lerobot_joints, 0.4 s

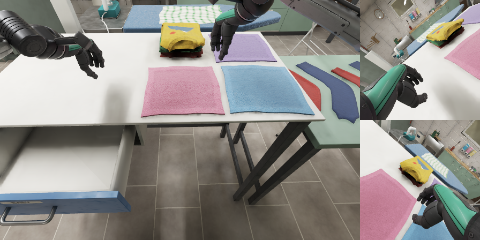R joints 90 37 -70 83 64 -70 34, 647 -120 1014, 1 8 -100, 98 21 2, 37, tips 15 21 124, 21 72 125, 4 72 125, -13 73 122, -28 76 110. L joints 73 64 -62 105 54 -56 39, 608 258 975, 21 -6 -98, -97 10 -22, 31, tips 15 -24 124, 21 -70 126, 4 -70 125, -13 -70 122, -27 -72 109. Torso joints 236. Base. Head 0 42. Camera 141 0 1283, 65 0 -76, 0 -100 0
{"right_j1.pos": 90.0, "right_j2.pos": 36.8, "right_j3.pos": -70.3, "right_j4.pos": 83.2, "right_j5.pos": 64.5, "right_j6.pos": -69.6, "right_j7.pos": 34.5, "right_grip.pos": 38, "right_thumb_x.pos": 15.1, "right_thumb_y.pos": 20.9, "right_thumb_z.pos": 124.2, "right_index_x.pos": 21.2, "right_index_y.pos": 72.3, "right_index_z.pos": 125.3, "right_middle_x.pos": 4.1, "right_middle_y.pos": 72.5, "right_middle_z.pos": 125.5, "right_ring_x.pos": -12.8, "right_ring_y.pos": 73.0, "right_ring_z.pos": 121.6, "right_little_x.pos": -27.9, "right_little_y.pos": 75.6, "right_little_z.pos": 109.5, "left_j1.pos": 72.9, "left_j2.pos": 63.9, "left_j3.pos": -62.0, "left_j4.pos": 105.1, "left_j5.pos": 53.7, "left_j6.pos": -55.6, "left_j7.pos": 39.5, "left_grip.pos": 33, "left_thumb_x.pos": 14.7, "left_thumb_y.pos": -23.5, "left_thumb_z.pos": 124.3, "left_index_x.pos": 21.2, "left_index_y.pos": -69.8, "left_index_z.pos": 125.5, "left_middle_x.pos": 3.7, "left_middle_y.pos": -70.0, "left_middle_z.pos": 125.2, "left_ring_x.pos": -12.7, "left_ring_y.pos": -70.2, "left_ring_z.pos": 121.5, "left_little_x.pos": -27.0, "left_little_y.pos": -72.2, "left_little_z.pos": 109.4, "t1.pos": 235.6, "forward.pos": 0.0, "left.pos": 0.0, "turn_left.pos": 0.0, "pan.pos": -0.1, "tilt.pos": 42.0}

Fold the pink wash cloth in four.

{"right_j1.pos": 90.3, "right_j2.pos": 27.8, "right_j3.pos": -71.2, "right_j4.pos": 68.0, "right_j5.pos": 63.5, "right_j6.pos": -67.5, "right_j7.pos": 30.6, "right_grip.pos": 35, "right_thumb_x.pos": 15.0, "right_thumb_y.pos": 22.9, "right_thumb_z.pos": 124.2, "right_index_x.pos": 21.3, "right_index_y.pos": 71.4, "right_index_z.pos": 125.3, "right_middle_x.pos": 4.1, "right_middle_y.pos": 70.3, "right_middle_z.pos": 125.5, "right_ring_x.pos": -12.8, "right_ring_y.pos": 72.4, "right_ring_z.pos": 121.6, "right_little_x.pos": -27.9, "right_little_y.pos": 73.2, "right_little_z.pos": 109.5, "left_j1.pos": 78.8, "left_j2.pos": 43.9, "left_j3.pos": -63.5, "left_j4.pos": 87.3, "left_j5.pos": 54.6, "left_j6.pos": -63.3, "left_j7.pos": 35.0, "left_grip.pos": 33, "left_thumb_x.pos": 14.8, "left_thumb_y.pos": -23.3, "left_thumb_z.pos": 124.3, "left_index_x.pos": 21.2, "left_index_y.pos": -69.9, "left_index_z.pos": 125.5, "left_middle_x.pos": 3.7, "left_middle_y.pos": -70.1, "left_middle_z.pos": 125.2, "left_ring_x.pos": -12.7, "left_ring_y.pos": -71.0, "left_ring_z.pos": 121.5, "left_little_x.pos": -27.1, "left_little_y.pos": -72.4, "left_little_z.pos": 109.4, "t1.pos": 235.6, "forward.pos": 0.0, "left.pos": 0.0, "turn_left.pos": 0.0, "pan.pos": -0.1, "tilt.pos": 42.0}
